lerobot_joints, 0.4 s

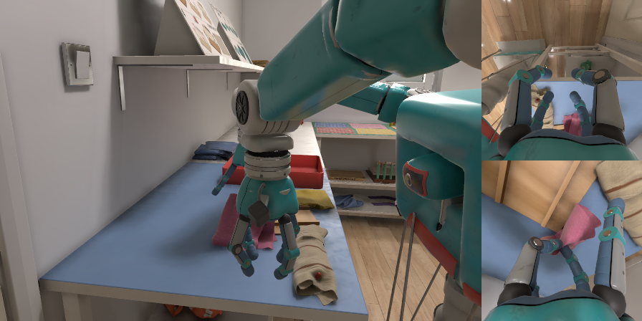R joints 107 42 -90 94 106 -77 -17, 478 -91 101, 0 1 -100, 5 100 1, 0, tips 0 -7 120, 83 0 119, 0 6 120, -84 0 118. L joints 119 67 -108 116 -68 69 105, 424 225 121, -1 1 -100, 74 67 0, 43, tips 0 29 123, 28 0 123, 0 -28 123, -28 0 123. Torso joints 296. Base. Camera 405 646 371, 12 -96 -24, -99 -13 0
{"right_j1.pos": 106.8, "right_j2.pos": 42.1, "right_j3.pos": -90.0, "right_j4.pos": 93.7, "right_j5.pos": 106.1, "right_j6.pos": -77.4, "right_j7.pos": -16.7, "right_grip.pos": 0, "right_thumb_x.pos": 0.0, "right_thumb_y.pos": -7.5, "right_thumb_z.pos": 120.3, "right_index_x.pos": 82.7, "right_index_y.pos": 0.0, "right_index_z.pos": 119.0, "right_middle_x.pos": 0.0, "right_middle_y.pos": 6.0, "right_middle_z.pos": 119.9, "right_ring_x.pos": -83.9, "right_ring_y.pos": 0.0, "right_ring_z.pos": 118.3, "left_j1.pos": 119.4, "left_j2.pos": 66.7, "left_j3.pos": -108.0, "left_j4.pos": 115.8, "left_j5.pos": -68.2, "left_j6.pos": 69.0, "left_j7.pos": 105.2, "left_grip.pos": 34, "left_thumb_x.pos": 0.0, "left_thumb_y.pos": 28.5, "left_thumb_z.pos": 123.0, "left_index_x.pos": 28.3, "left_index_y.pos": 0.0, "left_index_z.pos": 122.8, "left_middle_x.pos": 0.0, "left_middle_y.pos": -28.1, "left_middle_z.pos": 122.9, "left_ring_x.pos": -28.1, "left_ring_y.pos": 0.0, "left_ring_z.pos": 122.8, "t1.pos": 296.2, "forward.pos": 0.0, "left.pos": 0.0, "turn_left.pos": 0.0}

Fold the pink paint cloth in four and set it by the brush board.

{"right_j1.pos": 107.9, "right_j2.pos": 41.7, "right_j3.pos": -89.1, "right_j4.pos": 92.6, "right_j5.pos": 107.0, "right_j6.pos": -78.6, "right_j7.pos": -16.9, "right_grip.pos": 0, "right_thumb_x.pos": 0.0, "right_thumb_y.pos": 8.2, "right_thumb_z.pos": 109.6, "right_index_x.pos": 84.8, "right_index_y.pos": 0.0, "right_index_z.pos": 117.0, "right_middle_x.pos": 0.0, "right_middle_y.pos": -16.8, "right_middle_z.pos": 102.6, "right_ring_x.pos": -85.1, "right_ring_y.pos": 0.0, "right_ring_z.pos": 117.8, "left_j1.pos": 119.4, "left_j2.pos": 66.8, "left_j3.pos": -108.0, "left_j4.pos": 115.9, "left_j5.pos": -68.2, "left_j6.pos": 69.0, "left_j7.pos": 105.2, "left_grip.pos": 35, "left_thumb_x.pos": 0.0, "left_thumb_y.pos": 29.1, "left_thumb_z.pos": 123.2, "left_index_x.pos": 28.3, "left_index_y.pos": 0.0, "left_index_z.pos": 122.7, "left_middle_x.pos": 0.0, "left_middle_y.pos": -29.2, "left_middle_z.pos": 122.8, "left_ring_x.pos": -28.4, "left_ring_y.pos": 0.0, "left_ring_z.pos": 122.9, "t1.pos": 296.2, "forward.pos": 0.1, "left.pos": 0.0, "turn_left.pos": 0.0}
